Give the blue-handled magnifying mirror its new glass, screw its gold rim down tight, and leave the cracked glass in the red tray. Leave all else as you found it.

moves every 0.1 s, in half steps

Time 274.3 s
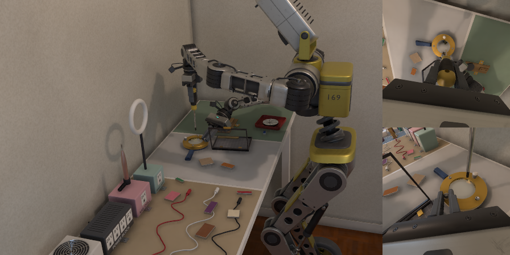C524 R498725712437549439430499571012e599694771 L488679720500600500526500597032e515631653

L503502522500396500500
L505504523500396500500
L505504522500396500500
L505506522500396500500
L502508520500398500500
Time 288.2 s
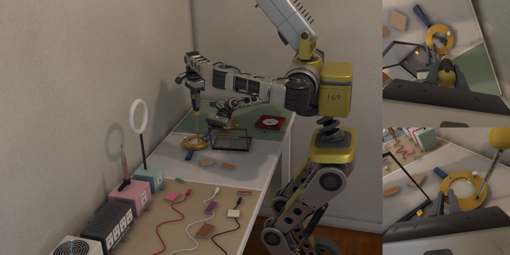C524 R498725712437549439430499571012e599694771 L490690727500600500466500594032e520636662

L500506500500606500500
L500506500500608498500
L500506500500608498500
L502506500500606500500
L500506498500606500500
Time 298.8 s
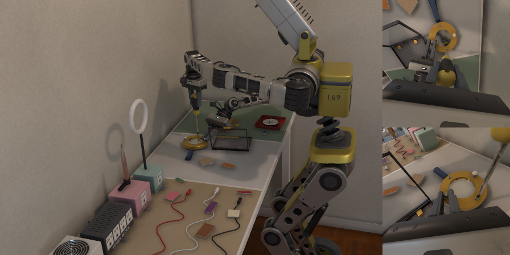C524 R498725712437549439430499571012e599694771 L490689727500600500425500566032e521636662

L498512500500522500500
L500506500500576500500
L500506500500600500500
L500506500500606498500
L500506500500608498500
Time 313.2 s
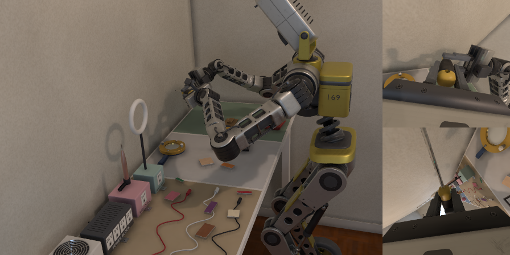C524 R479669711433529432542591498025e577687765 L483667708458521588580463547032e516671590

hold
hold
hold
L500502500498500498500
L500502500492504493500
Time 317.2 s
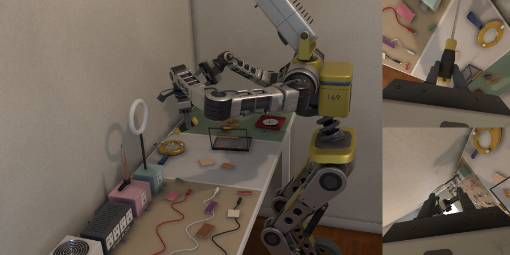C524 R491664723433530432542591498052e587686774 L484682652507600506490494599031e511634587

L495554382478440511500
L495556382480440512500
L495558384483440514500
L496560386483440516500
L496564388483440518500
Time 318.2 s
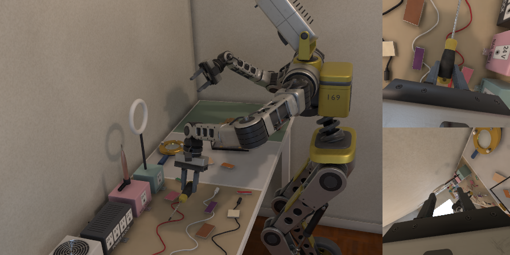C524 R491663723433530432542591498052e587686774 L482720595482595473407493535031e535645557

L498570470495474513500
R500500500 L495548487
L497532495
L498520498
L498508500
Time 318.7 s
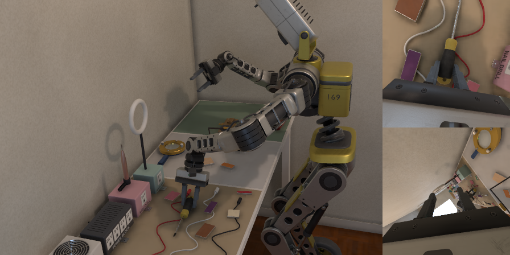C524 R491663723433530432542591498052e587686774 L481731592481594470405490529031e533647559

L500502500500500500517
hold
hold
hold
L500496500
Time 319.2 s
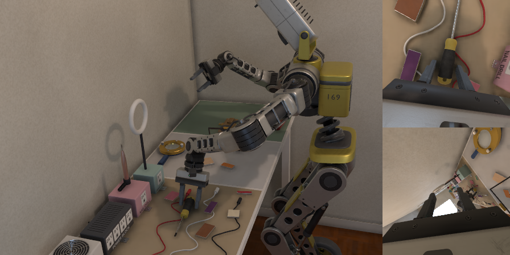C524 R491663723433530432542591498052e587686774 L481731592481594470405490528048e533647559

L502480502
L503460505
L506438511
L507428513
L506442509
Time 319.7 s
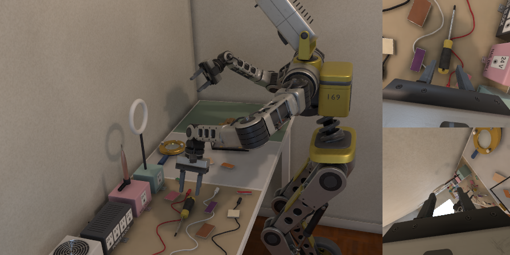C524 R491663723433530432542591498052e587686774 L482717594481594470405490529048e535645557

L503464505
L500484502
hold
L500500500
hold
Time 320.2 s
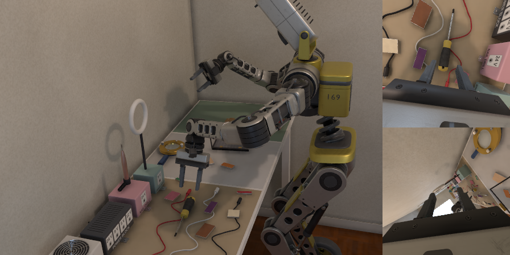C524 R491663723433530432542591498052e587686774 L483713594481594470405490528048e536644556

hold
hold
hold
hold
hold
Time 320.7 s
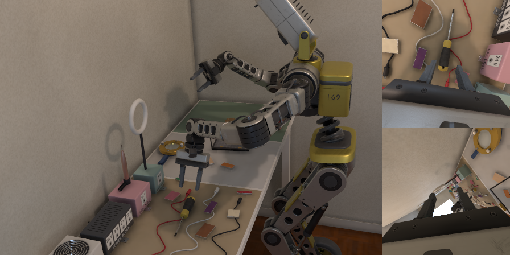C524 R491663723433530432542591498052e587686774 L483713594481594470405490529048e536644556

done
